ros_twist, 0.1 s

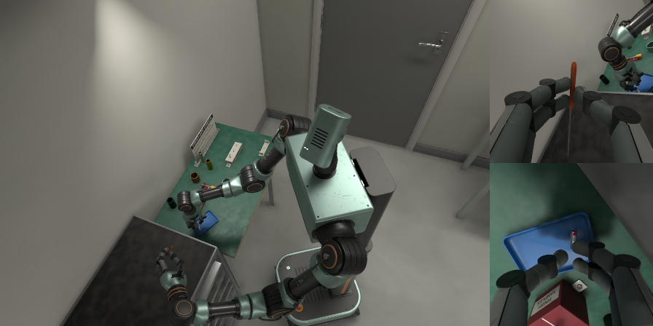R 568 -247 54, 0 0 -100, 96 28 0, 4, tips 0 -12 144, 12 9 146, -12 8 146. L 617 37 428, 22 -95 -22, -71 0 -71, 0, tips 0 10 146, 12 -7 146, -12 -7 146. Base. Camera 292 513 1533, -1 -58 -81, -98 18 -12

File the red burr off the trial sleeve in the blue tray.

right_twist: {linear: {x: 0.006, y: 0.012, z: 0.004}, angular: {x: 0.00, y: 0.01, z: -0.12}}
right_gripper: {position: 0.000}
right_thumb: {thumb_x: 0.000, thumb_y: -0.037, thumb_z: 0.017}
right_index: {index_x: 0.000, index_y: 0.036, index_z: 0.013}
right_middle: {middle_x: 0.000, middle_y: 0.036, middle_z: 0.013}
left_twist: {linear: {x: 0.000, y: 0.000, z: 0.000}, angular: {x: 0.00, y: 0.00, z: 0.00}}
left_gripper: {position: 0.000}
left_thumb: {thumb_x: 0.000, thumb_y: 0.000, thumb_z: 0.000}
left_index: {index_x: 0.000, index_y: 0.000, index_z: 0.000}
left_middle: {middle_x: 0.000, middle_y: 0.000, middle_z: 0.000}
cmd_vel: {linear: {x: 0.000, y: 0.000}, angular: {z: 0.00}}
